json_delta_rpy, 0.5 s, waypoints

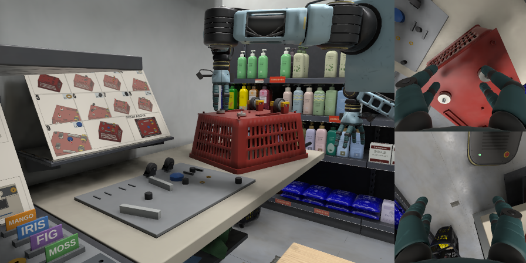R 334 -302 46, 0 0 -100, 0 100 0, 112, tips 19 -66 131, 19 66 131, -19 66 131, -19 -66 131. L 524 242 214, 1 0 -100, 84 -54 0, 75, tips 19 44 129, 19 -48 131, -19 -47 131, -19 46 131. Base. Camera -363 887 303, 84 -51 -17, -52 -85 0

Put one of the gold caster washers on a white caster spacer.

{"right": {"position": {"x": -0.2, "y": 0.5, "z": 0.4}, "rotation": {"roll": 0.0, "pitch": -0.1, "yaw": 0.0}}, "left": {"position": {"x": -92.3, "y": 107.2, "z": -43.9}, "rotation": {"roll": 0.0, "pitch": 0.5, "yaw": 0.0}, "grip": 0.29, "thumb": {"thumb_x": -0.1, "thumb_y": -22.7, "thumb_z": -20.3}, "index": {"index_x": 0.0, "index_y": 22.6, "index_z": -21.7}, "middle": {"middle_x": 0.0, "middle_y": 22.3, "middle_z": -21.5}, "ring": {"ring_x": 0.0, "ring_y": -23.1, "ring_z": -21.7}}, "base": {"forward": 0.1, "left": 0.1, "turn_left": 0.0}}
